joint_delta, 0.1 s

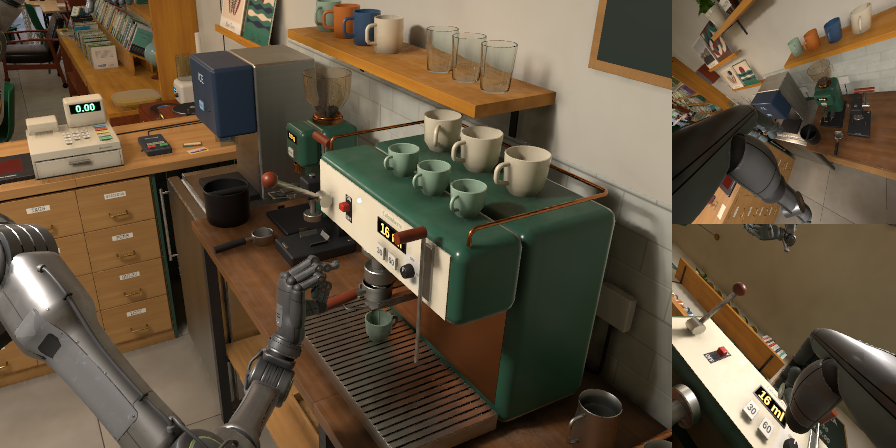R joints -26 56 110 -109 -69 117, 434 -659 343, 74 -60 30, 1 46 89, 0, tips 25 53 95, 21 57 148, 7 52 89, -12 48 79, -26 46 71. L joints 120 8 37 14 -116 26, 710 -30 775, 0 0 -100, -100 0 0, 114, tips 18 13 147, 25 -124 148, 5 -124 149, -15 -125 145, -33 -123 122. Torso joints 877. Camera -573 -1006 978, 84 29 -45, 32 -95 -1

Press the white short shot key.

done
